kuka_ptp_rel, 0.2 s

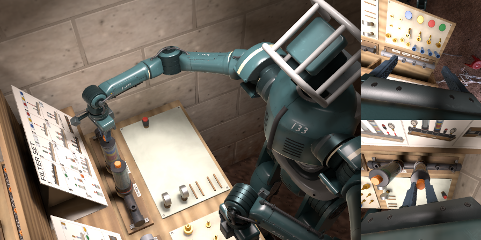R joints 71 51 -64 65 -105 95 0, 547 -421 246, 0 0 -100, 19 -98 0, 21. L joints 113 50 -94 111 109 -97 62, 406 199 413, 0 0 -100, 0 100 0, 110. Torso joints 488. Base. Camera 721 586 1530, -27 -57 -78, -88 48 -5

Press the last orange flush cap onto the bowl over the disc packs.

R: PTP_REL {A1 -1.04, A2 0.04, A3 -0.16, A4 -0.12, A5 -0.11, A6 -1.20, A7 -0.13}
R: GRIP(0.0)
